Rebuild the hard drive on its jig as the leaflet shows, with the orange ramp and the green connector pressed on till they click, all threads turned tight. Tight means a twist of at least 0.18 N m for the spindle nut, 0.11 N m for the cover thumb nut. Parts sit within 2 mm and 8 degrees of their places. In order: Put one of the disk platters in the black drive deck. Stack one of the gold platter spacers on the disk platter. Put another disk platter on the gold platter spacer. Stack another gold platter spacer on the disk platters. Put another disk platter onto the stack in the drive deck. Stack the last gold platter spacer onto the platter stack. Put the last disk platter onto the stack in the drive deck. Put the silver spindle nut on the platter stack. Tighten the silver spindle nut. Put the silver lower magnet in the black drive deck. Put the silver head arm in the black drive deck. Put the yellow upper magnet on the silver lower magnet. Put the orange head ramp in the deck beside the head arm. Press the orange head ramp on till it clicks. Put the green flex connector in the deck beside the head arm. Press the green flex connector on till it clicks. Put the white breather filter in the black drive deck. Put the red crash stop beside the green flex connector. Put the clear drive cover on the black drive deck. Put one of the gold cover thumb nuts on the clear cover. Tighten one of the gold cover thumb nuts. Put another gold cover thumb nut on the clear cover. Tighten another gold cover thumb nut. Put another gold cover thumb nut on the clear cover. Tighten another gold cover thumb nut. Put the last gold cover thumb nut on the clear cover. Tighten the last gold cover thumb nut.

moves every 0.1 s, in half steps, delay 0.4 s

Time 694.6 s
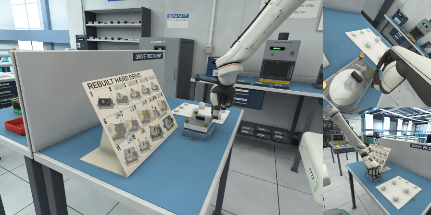C518 R564583467502600502520497598007t524546654i525588656m508561605r486557594l470556584e612441388

hold
Rt500504500i500495500
Rt500499499i500499499
Rt501506496i501492496m500500498r500500498l501500499
Rt502513493i503486492m501499495r500500496l501501496
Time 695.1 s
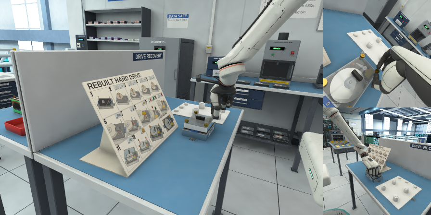C518 R563583467501600503519497598006t524547654i525588656m508561605r486557594l469556584e612441388

Rt502519491i503481490r500500496
Rt502517492m500500495r500500496l501501496
R502496501500524500500t502518492m500500495r500500496l501501497
R502496501502566501500r500500496l501501497
R500496500502596501500m500500496r499501496l500501497
R498498499500608500500m500500496r499501496l500500497
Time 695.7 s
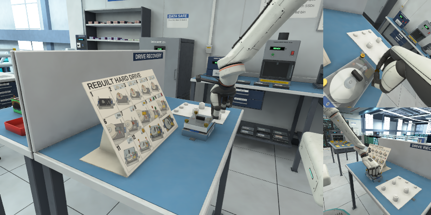C518 R563583467501600503519497598000t525550653i525583656m509561601r486557590l470556581e612441388

R498498499497610501500m500500496r500501496l500501497
R498498499497608501500m500501496r500501496l500501497
R497500501497608501500
R497500501499610502500t504519490m500502498r499502498l500501498
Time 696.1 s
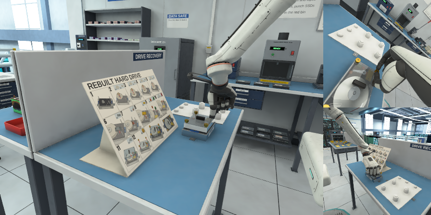C518 R564583467502600504566496575000t523550654i526582655m509561595r486558585l470558576e600447394

R499500502499608502500
R499500502498608503500m500502499r499502499
R498500503498606503500
R500500504499606502500
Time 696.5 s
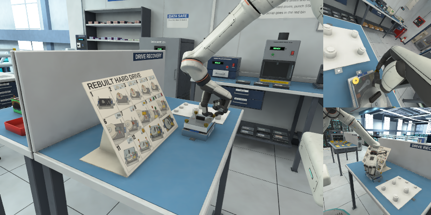C518 R563583467504600501599496514000t523551654i526582656m509562591r486558581l469559573e592457404

R501500503501606503500
R501500503500608504500
R502498504500584504500
R502498504500540504500
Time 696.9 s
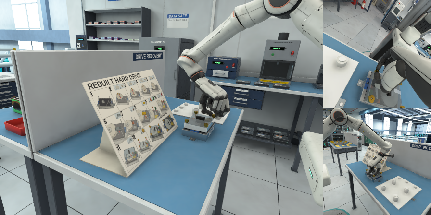C518 R562583467504600498571496430001t524551654i526582655m509564589r485560580l469560572e592469421

R502498501501510503500
hold
hold
hold
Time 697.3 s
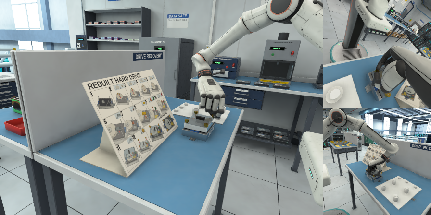C518 R562583467502600496512496401001t524551654i526582655m509564589r485560580l469560572e600469426

R502498501502496501500t502510496i502492497
R502498501502490501500t500499500i500499500
R502498501502480501500i500501500
R503498499500464500500t500498500i500501500
